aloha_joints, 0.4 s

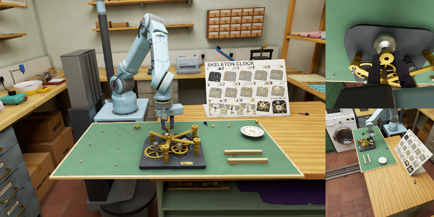R joints 34 37 -36 103 14 58 154, 322 -430 81, 1 1 -100, 96 28 1, 24. Torso joints 524. Base. Camera 364 -1211 482, -6 92 -38, 100 4 -5
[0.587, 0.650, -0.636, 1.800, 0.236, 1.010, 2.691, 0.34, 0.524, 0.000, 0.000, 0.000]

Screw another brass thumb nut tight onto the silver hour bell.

[0.591, 0.651, -0.630, 1.802, 0.223, 0.997, 2.664, 0.48, 0.524, 0.000, 0.000, 0.000]
